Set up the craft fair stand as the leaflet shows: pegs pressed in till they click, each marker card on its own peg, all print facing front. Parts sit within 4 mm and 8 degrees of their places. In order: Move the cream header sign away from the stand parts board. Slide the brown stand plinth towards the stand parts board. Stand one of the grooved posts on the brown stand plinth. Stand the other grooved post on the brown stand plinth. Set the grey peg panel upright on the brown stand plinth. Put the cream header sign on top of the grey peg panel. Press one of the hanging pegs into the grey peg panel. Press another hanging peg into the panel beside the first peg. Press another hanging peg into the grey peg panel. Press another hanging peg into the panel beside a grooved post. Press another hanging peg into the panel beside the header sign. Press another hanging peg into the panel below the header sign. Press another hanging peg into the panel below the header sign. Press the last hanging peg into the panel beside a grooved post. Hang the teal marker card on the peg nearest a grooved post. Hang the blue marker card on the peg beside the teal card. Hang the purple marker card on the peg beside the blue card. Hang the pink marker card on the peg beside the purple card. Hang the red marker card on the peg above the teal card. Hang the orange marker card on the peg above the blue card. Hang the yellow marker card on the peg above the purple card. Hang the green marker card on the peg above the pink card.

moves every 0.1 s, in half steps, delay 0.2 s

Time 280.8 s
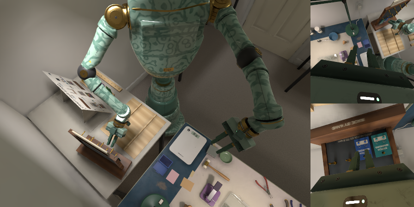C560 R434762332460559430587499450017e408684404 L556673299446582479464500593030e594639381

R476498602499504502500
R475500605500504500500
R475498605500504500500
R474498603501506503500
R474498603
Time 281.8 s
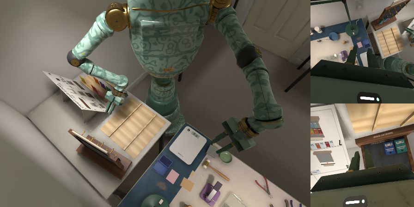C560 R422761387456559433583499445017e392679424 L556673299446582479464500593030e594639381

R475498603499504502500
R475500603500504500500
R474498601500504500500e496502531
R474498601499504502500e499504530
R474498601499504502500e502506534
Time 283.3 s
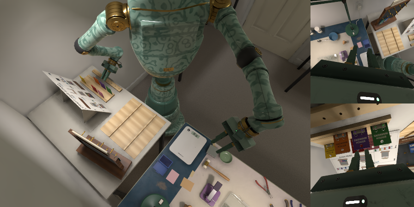C560 R403768452449558436578500437017e395685450 L556673299446582479464501593030e594639381

R500506500e502504490
hold
hold
hold
hold
R500500500500500500540
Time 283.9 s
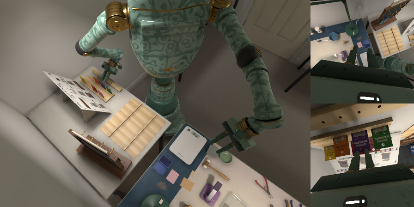C560 R403770452449558437578500437017e396686449 L556673299446582479464501593030e594639381

R500500500500500500540
R500500500500500500523
hold
R500506500
R498520499501502498500
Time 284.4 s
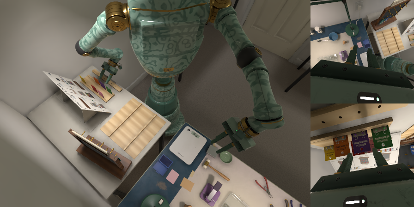C560 R403770452449559437578500437060e396686448 L556673299446582479464501593030e594639381

R497528496
R495528496499502497500
R493522492
R490516489
R494512490
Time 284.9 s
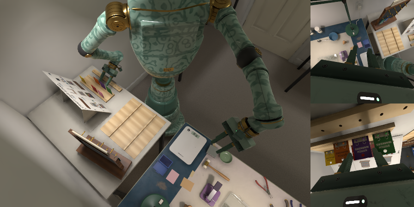C560 R402776451449559437577499436060e398689448 L556673299446582479464501593030e594639381

hold
hold
hold
hold
R500498500500500500497
hold
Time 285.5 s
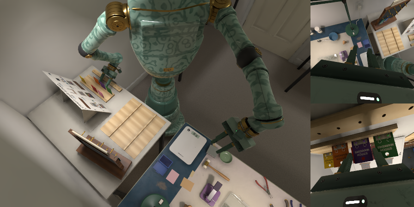C560 R401778450449559437577499436060e399689448 L556673299446582479464501593030e594639381

R500500500500500500497
hold
R500500500500500500497
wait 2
R499500502500500500496
R499500502500500500508
hold
R500492500
R500476500
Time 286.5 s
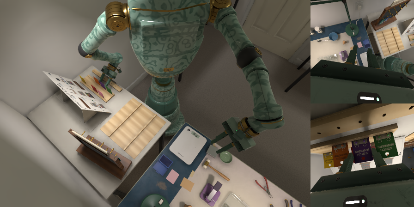C560 R401778450449559437577499436055e399689448 L556673299446582479464501593030e594639381

R501452503
R503428504
R504410500502498501500
R508402493502496501500e459442489
R516418470501492498500
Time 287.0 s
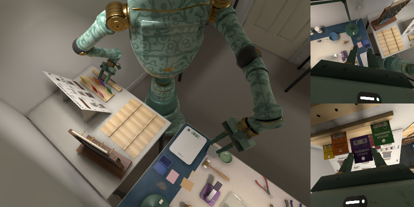C560 R402763450449561439577500436055e390679447 L556673299446582479464501593030e594639381

R528454436503490493500
R536484409505488489500
R539502399507488486500
R538510401508488484500
R540512402510488485500
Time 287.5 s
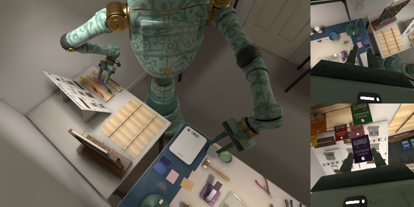C560 R409752432459567437582497443055e383668438 L556673299446582479464501593030e594639381

R540510402510486485500
R538510401508488484500
R536512400507490486500
R534512401505490489500
R532512400503490493500e505500465
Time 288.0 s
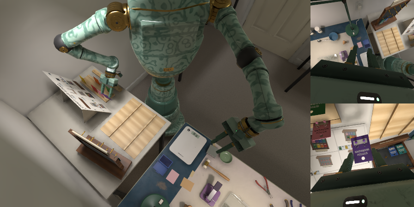C560 R420756402477576439587489453055e382662430 L556673299446582479464501593030e594639381

R528512398503492495500e511508463
R522514398501494498500e515514463
R516514397497498501500
R508516395492502507500
R501518394489504515500
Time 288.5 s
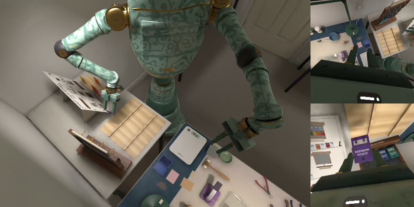C560 R426759377482577438589487457055e385665420 L556673299446582479464501593030e594639381

R494520395486506520500
R488520395482510525500
R483518401483510523500
R478518412487508518500
R476516429491504509500
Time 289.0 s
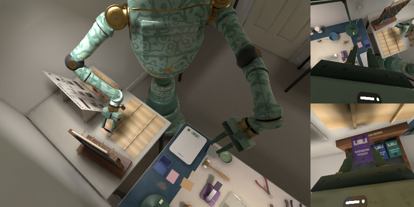C560 R424765346463562431587498452055e398678409 L556673299446582479464501593030e594639381

R479512455496502505500
R485508475
R491504487
R494500493
R497500496
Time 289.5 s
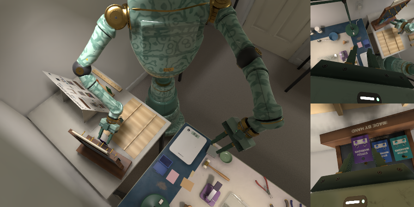C560 R420768336460559430587499450055e404681406 L556673299446582479464501593030e594639381

R498500499
hold
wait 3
R500486500e494488493
R499474497497500501500
R494474493
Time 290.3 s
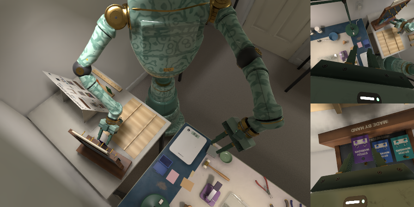C560 R420768336460559430587499450055e403680405 L556673299446582479464501593030e594639381

R494482488
R492488485
R492496485
R491500487
R493502488
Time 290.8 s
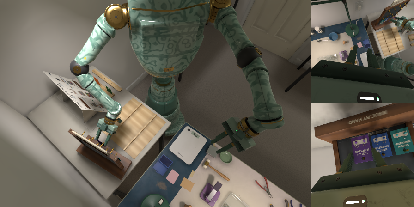C560 R418763332460558429587499450055e402678404 L556673299446582479464501593030e594639381

hold
R499500497
hold
hold
hold
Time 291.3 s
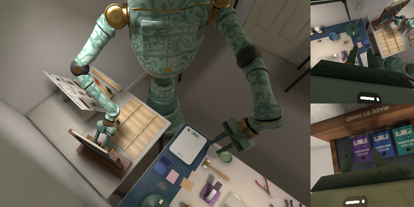C560 R417764330460558429587499450055e402678404 L556673299446582479464501593030e594639381

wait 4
R501498503500500500510
R501498503500500500507
hold
R500500500
hold
hold
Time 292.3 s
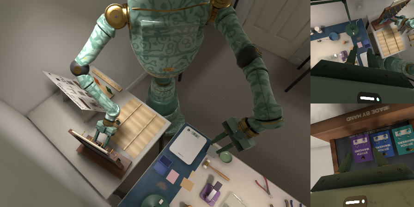C560 R417764330460558429587499450062e402678404 L556673299446582479464501593030e594639381

R503496508
R510490520
R510490520501498498500
R506494512
hold
hold
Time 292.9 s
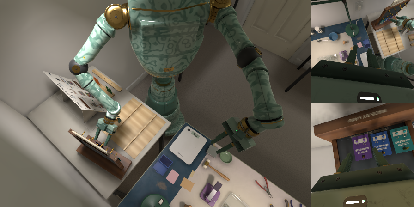C560 R419762334461558429587498451062e400677405 L556673299446582479464501593030e594639381

hold
R500500500500500500460
R500500500500500500460
R500500500500500500466
hold
R499498497
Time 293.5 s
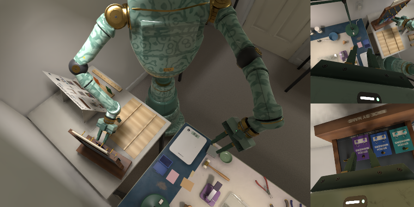C560 R419762333461558429587499451016e401677405 L556673299446582479464501593030e594639381

R495498491
R491498487
R493498488
R494498488
R495500491
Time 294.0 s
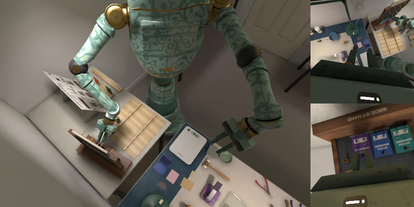C560 R417762331461558429587499451016e401677404 L556673299446582479464501593030e594639381

R496500494
R497498496
R506498512
R518498533
R524498553501504498500
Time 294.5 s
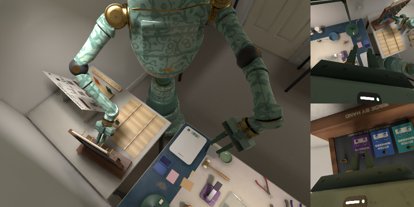C560 R416762330461558429587499451016e401677404 L556673299446582479464501593030e594639381

R522498570504508497500
R515494585504516495500
R506492596508524493500e481490517
R500490604509528491500e481488517
R496490607509528491500
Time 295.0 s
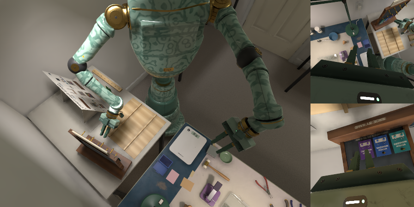C560 R421761347457562434583497444016e397676409 L556673299446582479464500593030e594639381

R492492605508524493500
R491494604505518494500
R486496604504512497500
R483496602502508501500
R480498599498504504500
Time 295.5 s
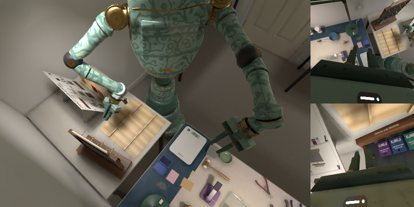C560 R420759375451570448569495428016e391673417 L556673299446582479464500593030e594639381

R477500600497500505500
R475502599497496505500e492500527
R474504596497492507500
R473504594497492507500
R473504595496492509500
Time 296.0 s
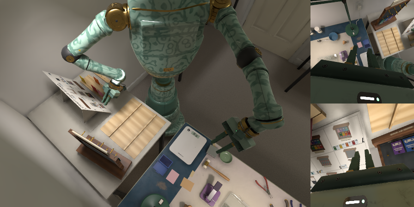C560 R414759402448567447569497428016e388673425 L556673299446582479464500593030e594639381

R471504595496490509500
R473504594494488508500
R474514583495490506500
R474532565497492507500
R476540537
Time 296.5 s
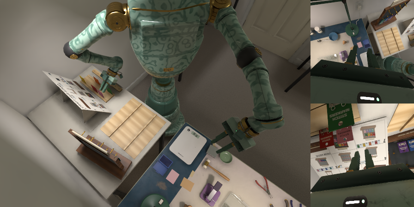C560 R406761429449560439576499436016e389677435 L556673299446582479464501593030e594639381

R485534513e518522500
R494524499500500500500
R497516496
R496510498
hold
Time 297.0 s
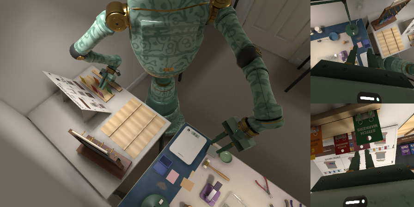C560 R402769434449558437578499437016e393682437 L556673299446582479464501593030e594639381

R500502500
hold
hold
hold
R500498500500500500540
R500500500500500500540
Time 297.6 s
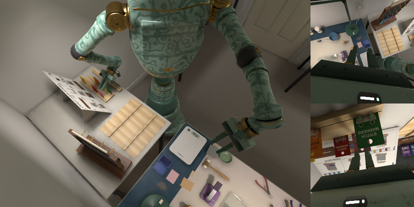C560 R402770433449559437578500437016e393683437 L556673299446582479464501593030e594639381

R500500500500500500540
hold
hold
hold
R500506500
R501520498501502498500
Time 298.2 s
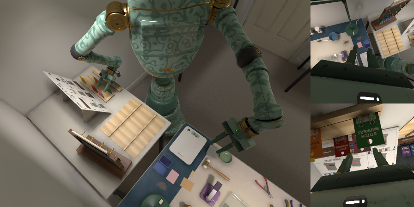C560 R402770433449559437578500437061e393682437 L556673299446582479464501593030e594639381

R500528496499502497500
R497528492499502497500
R495524491
R492518489
R491510491
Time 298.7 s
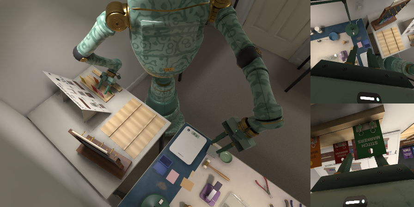C560 R401776432449559437577498436061e396686437 L556673299446582479464501593030e594639381

R495504496
hold
hold
R500500500500500500497
R500500500500500500496
hold
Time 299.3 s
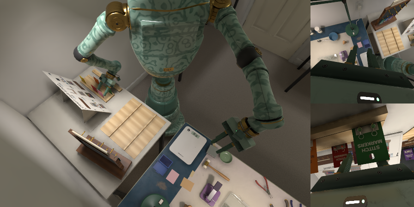C560 R400778431449559437577498436061e396686436 L556673299446582479464501593030e594639381

R500498500500500500497
hold
R500500500500500500497
hold
hold
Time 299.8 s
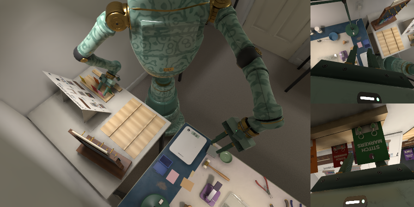C560 R400778430449560438577498436055e396686436 L556673299446582479464501593030e594639381

R502498501500500500496
R502498501500500500508
R499500502
R499500502
R500496500
R502484501
R501466503
R501444503499500502500
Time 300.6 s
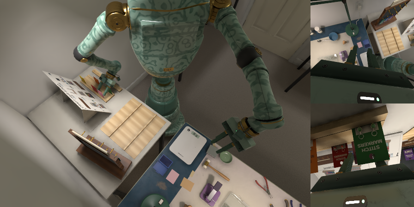C560 R400777430449560438577498436055e395685436 L556673299446582479464501593030e594639381

R503424504e468458494
R505410503499498502500e463450494
R509406495
R520424467499500502500
R532450438500502500500
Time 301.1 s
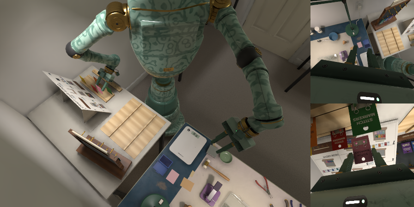C560 R401759431449560438577499436055e386672435 L556673299446582479464501593030e594639381

R541476418
R545492409503502499500
R545498409504504497500
R545498409
R543500410502502496500e517512459
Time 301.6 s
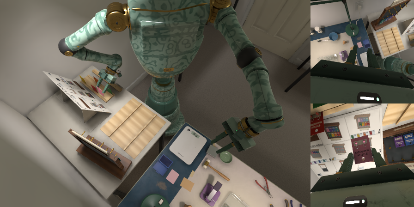C560 R412749410448561440575500434055e385669429 L556673299446582479464501593030e594639381

R540502406502502496500
R535504404502500496500
R528508403502498496500
R517514404501494498500
R505520405498492499500
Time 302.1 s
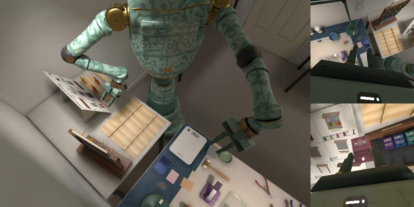C560 R422751384449563442575499434055e390673419 L556673299446582479464501593030e594639381

R485530409496488500500
R470538415496484500500
R454542423495480502500
R447544430495480502500e502498490
R449538436496484503500
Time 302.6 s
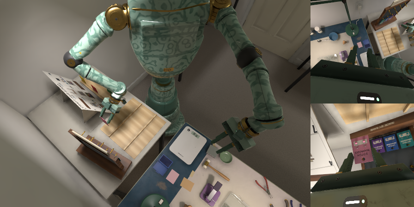C560 R418758361454561435581499442055e393674414 L556673299446582479464501593030e594639381

R456530439497488501500
R469520454
R478512472
R488506483
R494502490
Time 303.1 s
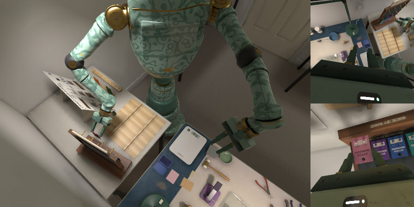C560 R407767345461558429587498451055e395676412 L556673299446582479464501593030e594639381

R495500496
R498500499
hold
hold
hold
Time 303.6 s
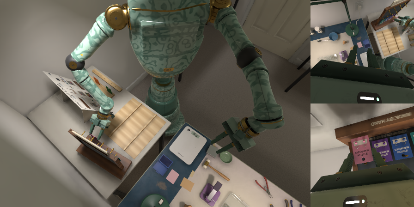C560 R406768343461559429587498451055e396676411 L556673299446582479464501593030e594639381

R498488499
R497478496502502501500
R494478490
R493488488500502500500
R492494485
R492498485
R491500487
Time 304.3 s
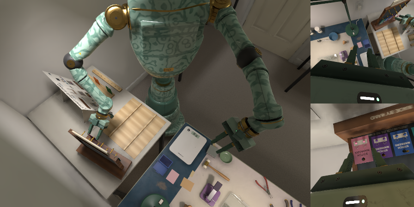C560 R404764341460559430586499450055e394674411 L556673299446582479464501593030e594639381

R493500488
R496500494
hold
hold
hold
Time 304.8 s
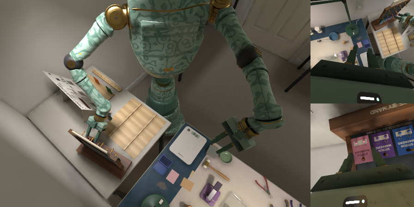C560 R403764338460559430586499450055e395674410 L556673299446582479464501593030e594639381

R500500500500500500510
R500500500500500500507
hold
R499498502
hold
hold
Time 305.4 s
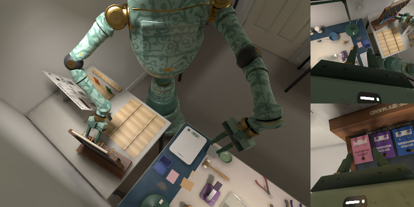C560 R403764338460559430586499450062e395674410 L556673299446582479464501593030e594639381

R504496506
R511488519499498502500
R512488521499496502500
R506494512
R501498503
R500498500
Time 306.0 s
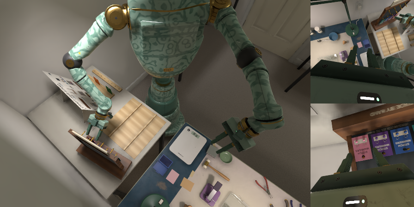C560 R405762341461558429587499451062e393673411 L556673299446582479464501593030e594639381

hold
R500498500500500500460
R500498500500500500460
R500500500500500500462
hold
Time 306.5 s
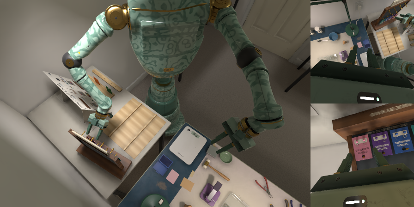C560 R405762341461558429587499451038e393672411 L556673299446582479464501593030e594639381

hold
hold
R499498497
R494498490
R491498487
R493500488
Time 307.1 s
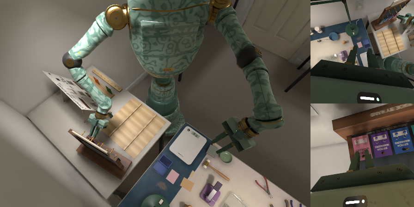C560 R404762341461558429587499451016e393672411 L556673299446582479464501593030e594639381

R494500488
R495498491
R496498494
hold
R506500512
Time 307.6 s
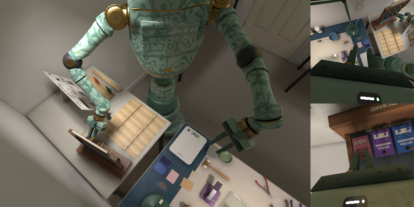C560 R402762337461558429587500451016e394672410 L556673299446582479464501593030e594639381

R518500533
R531498552500504500500
R543498564497510501500
R552496569496516503500
R560494575496524503500e522528495
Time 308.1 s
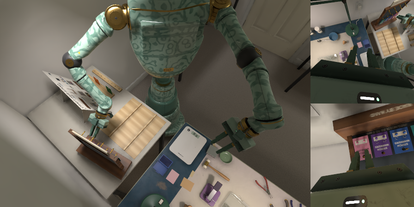C560 R407762345459558430586499449016e393673413 L556673299446582479464501593030e594639381

R559492581496528503500
R552492587496526503500
R534496596498522504500
R514496602498516504500
R495498604499510502500
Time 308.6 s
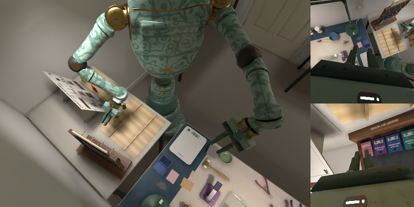C560 R421760367445556438574499432016e398681413 L556673299446582479464500593030e594639381

R479498601
R470500601e481490531
R465500598502498501500
R459500596502496501500
R456500594502496501500
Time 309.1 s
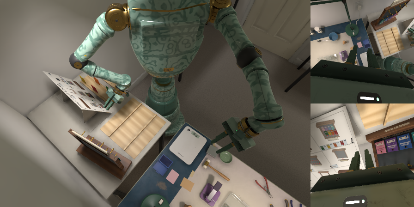C560 R417760394441556442570499428016e394680422 L556673299446582479464501593030e594639381

R455500591503494499500
R453500590503494499500
R453500590500494500500
R455500591500494500500e490494526
R453500590503494499500
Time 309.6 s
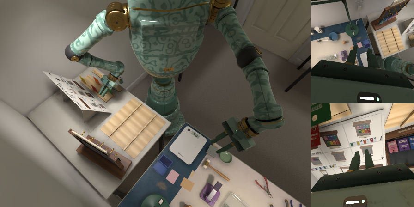C560 R405760419444557440573500432016e389676432 L556673299446582479464501593030e594639381

R454500589503494499500
R455510581502494501500
R458530564502494501500
R466538539
R481536513
